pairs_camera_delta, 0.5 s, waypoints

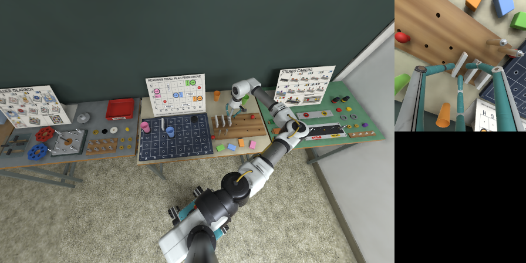R 246 -110 1116, 0 46 89, -99 9 -5, 32, tips 0 -22 199, 19 12 199, -19 11 199. Base. Head -36 62. Camera 1031, 0 -46 -89

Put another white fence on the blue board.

position x=-1 y=+16 z=+35 rotation rx=+0.1 ry=+0.0 rz=+0.0 grip=-1 thumb thumb_x=+0 thumb_y=+0 thumb_z=+0 index index_x=+0 index_y=+0 index_z=+0 middle middle_x=+0 middle_y=+0 middle_z=+0 | base forward=+0 left=+0 turn_left=+0.0 | head pan=+0.1 tilt=+0.0
